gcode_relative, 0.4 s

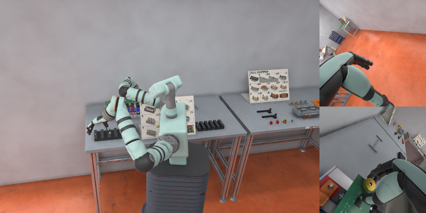R 284 -606 130, 1 0 -100, -99 -16 -1, 30, tips 13 18 105, 20 61 105, 5 61 105. L 400 300 456, 0 0 -100, -100 0 0, 81, tips 13 10 103, 18 -89 104, 3 -90 105. Base. Camera 88 1380 1287, 2 -85 -52, -100 -4 4

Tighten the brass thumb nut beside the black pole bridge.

T1 G91 G1 X0.2 Y0.7 Z0.4 A0.1 B0.1 C26.2 S30.2
T2 G91 G1 X-0.3 Y0.8 Z-0.1
